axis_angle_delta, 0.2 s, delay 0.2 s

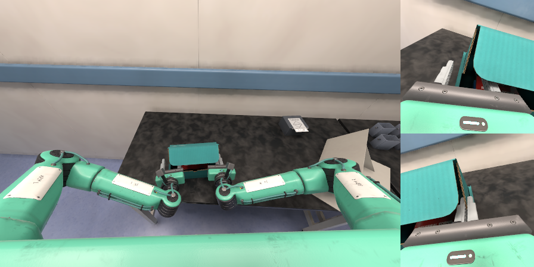R 513 -94 120, 97 3 -25, 2 -100 -4, 3. L 495 124 121, 96 10 -25, 12 -99 5, 60. Base. Head -1 49. Camera 133 -2 728, 66 -2 -75, -3 -100 0

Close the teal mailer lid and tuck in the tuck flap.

right position: 0.0 0.0 -0.1; rotation: 0.66 0.59 -0.46 0.4; gripper: 0.3
left position: -3.5 1.4 1.3; rotation: 0.46 0.75 -0.48 7.9
base: 0.0 0.0 0.0
